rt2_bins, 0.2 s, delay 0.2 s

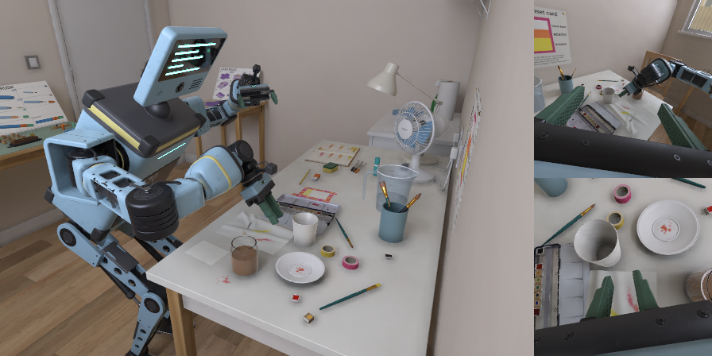R 580 -110 87, 56 -4 -83, -7 -100 0, 30. L 418 236 342, 48 -86 -19, -88 -48 -6, 110. Base. Camera 809 -936 573, -27 88 -39, 96 29 -1

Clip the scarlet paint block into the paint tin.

0 143 85 124 126 129 135 185 128 128 128 128 128 128 0 128 128 128
